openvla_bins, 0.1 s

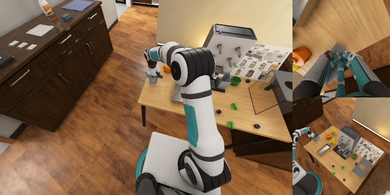R 60 -160 903, 12 43 89, -94 -24 24, 3, tips 0 -7 145, 8 -1 147, 5 8 147, -9 9 145, -12 -3 145. Base. Head 16 58. Camera 815, 0 -53 -85

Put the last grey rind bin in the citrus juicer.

135 129 126 128 128 128 38 128 128 128 128 128 128 128 128 128 128 128 128 128 128 128 128 128 128 128 128
